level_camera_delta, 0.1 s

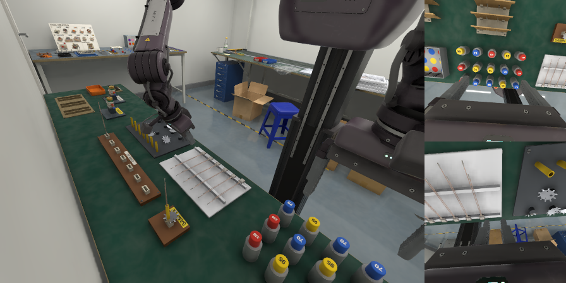R -59 363 567, 36 88 32, -66 0 75, 23. L 208 214 167, 0 100 0, -65 0 76, 110. Base. Camera 430, 3 54 84, 100 -6 0

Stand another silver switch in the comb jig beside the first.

R534505488512500486500 L501500499 B500500500
